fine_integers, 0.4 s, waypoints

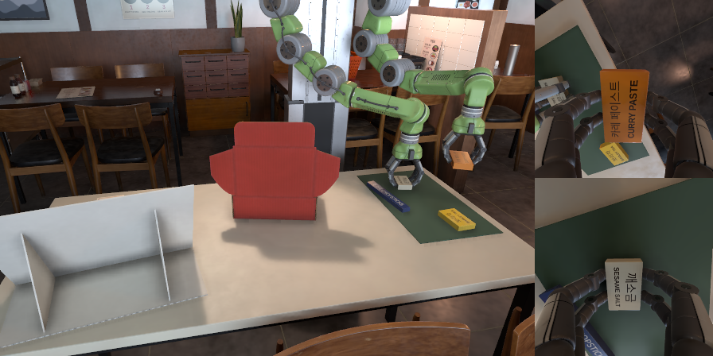R 378 206 16, 0 0 -100, 16 99 0, 45, tips 19 -30 147, 18 31 147, -18 30 147, -18 -30 147. L 427 374 115, -1 0 -100, 39 92 0, 55, tips 18 35 146, 18 -36 146, -18 -36 146, -18 36 146. Base. Camera 1530 -404 622, -89 10 -44, 11 99 -1
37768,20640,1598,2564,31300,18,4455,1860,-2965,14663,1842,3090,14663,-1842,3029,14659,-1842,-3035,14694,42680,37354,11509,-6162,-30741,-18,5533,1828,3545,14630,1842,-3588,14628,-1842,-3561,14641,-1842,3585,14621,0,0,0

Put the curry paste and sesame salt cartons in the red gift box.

38118,17838,6277,2489,31305,32,2960,1860,-2512,14575,1842,2548,14565,-1842,2458,14515,-1842,-2468,14596,42623,35396,11764,-6162,-30743,-14,4041,1827,3113,14567,1842,-3075,14547,-1842,-3048,14556,-1842,3056,14555,4,-1,1
